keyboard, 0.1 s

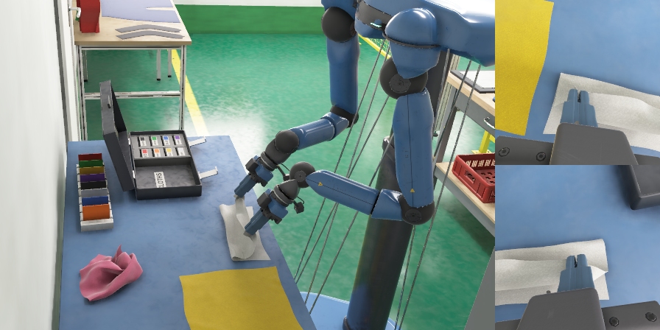R 56 1013 1584, -60 79 -13, -22 0 97, 2. L 91 1013 1388, -59 79 -14, -23 0 97, 2. Base. Camera 1102, 4 50 87, 100 -8 0

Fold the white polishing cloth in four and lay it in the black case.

R> d9 f9 w1 j2 x2 L> d9 f9 w2 k1 j2 x2
